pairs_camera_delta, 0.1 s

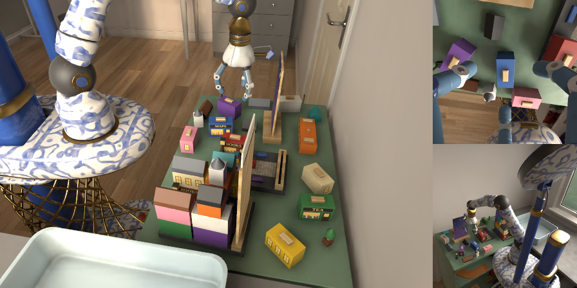R 64 -168 935, 0 76 66, -51 56 -65, 76, tips 0 -46 147, 40 23 147, -39 23 147. Base. Camera 649, -1 -76 -65

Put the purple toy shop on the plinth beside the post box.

position x=-12 y=-15 z=+51 rotation rx=+0.0 ry=+3.0 rz=+1.9 grip=+1 thumb thumb_x=+0 thumb_y=+0 thumb_z=+0 index index_x=+0 index_y=+0 index_z=+0 middle middle_x=+0 middle_y=+0 middle_z=+0
